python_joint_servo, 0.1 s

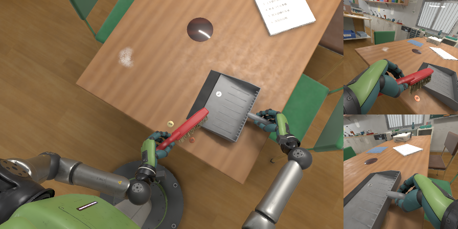R joints 30 21 -12 58 74 -57 -13, 640 -203 791, -10 67 -73, 99 16 1, 15, tips 15 31 124, 19 61 126, 3 61 126, -13 54 122, -28 54 109. L joints 0 16 -67 118 -56 -95 136, 365 27 849, 69 -31 -65, -46 -88 -8, 15, tips 19 -31 124, 21 -63 125, 5 -59 124, -12 -47 116, -21 -34 96. Camera 290 -46 1798, 16 12 -98, 58 -82 -1
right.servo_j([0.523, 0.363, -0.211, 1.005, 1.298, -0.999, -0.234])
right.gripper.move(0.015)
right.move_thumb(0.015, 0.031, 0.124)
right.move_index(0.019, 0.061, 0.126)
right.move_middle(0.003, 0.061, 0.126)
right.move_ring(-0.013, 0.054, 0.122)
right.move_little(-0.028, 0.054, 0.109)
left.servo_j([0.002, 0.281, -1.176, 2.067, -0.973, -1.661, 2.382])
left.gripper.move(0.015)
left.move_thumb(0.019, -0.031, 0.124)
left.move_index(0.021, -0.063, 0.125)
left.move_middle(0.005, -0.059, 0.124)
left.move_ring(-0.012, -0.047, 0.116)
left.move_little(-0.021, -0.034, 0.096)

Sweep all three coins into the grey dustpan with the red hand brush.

right.servo_j([0.522, 0.365, -0.217, 1.012, 1.285, -0.994, -0.228])
right.gripper.move(0.000)
right.move_thumb(0.016, 0.067, 0.107)
right.move_index(0.020, 0.034, 0.114)
right.move_middle(0.005, 0.047, 0.118)
right.move_ring(-0.012, 0.049, 0.119)
left.servo_j([-0.047, 0.397, -1.218, 2.165, -0.930, -1.542, 2.429])
left.gripper.move(0.001)
left.move_thumb(0.017, -0.067, 0.107)
left.move_index(0.020, -0.044, 0.118)
left.move_middle(0.005, -0.048, 0.120)
left.move_ring(-0.012, -0.045, 0.116)
left.move_little(-0.016, -0.032, 0.092)
